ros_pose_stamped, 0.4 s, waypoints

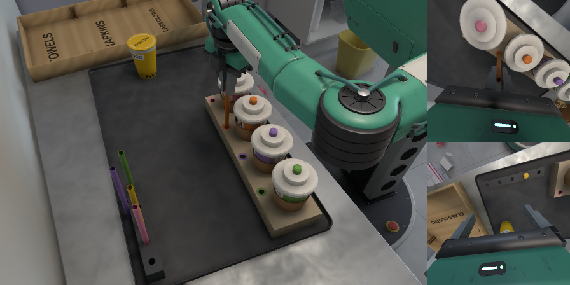R 447 -395 955, 0 0 -100, 6 100 0, 109. L 498 -48 933, 0 1 -100, -38 93 1, 10. Camera 764 569 1516, -22 -61 -76, -94 35 -1
right_pose: {position: {x: 0.4474, y: -0.3946, z: 0.9553}, orientation: {x: 0.028, y: 1.000, z: 0.000, w: 0.001}}
right_gripper: {position: 0.1086}
left_pose: {position: {x: 0.4976, y: -0.0481, z: 0.9327}, orientation: {x: -0.191, y: 0.981, z: 0.003, w: 0.000}}
left_gripper: {position: 0.0103}

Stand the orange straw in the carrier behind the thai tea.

right_pose: {position: {x: 0.4475, y: -0.3945, z: 0.9552}, orientation: {x: 0.028, y: 1.000, z: 0.000, w: 0.001}}
left_pose: {position: {x: 0.4974, y: -0.0480, z: 0.9254}, orientation: {x: -0.191, y: 0.982, z: 0.003, w: 0.001}}
left_gripper: {position: 0.0099}
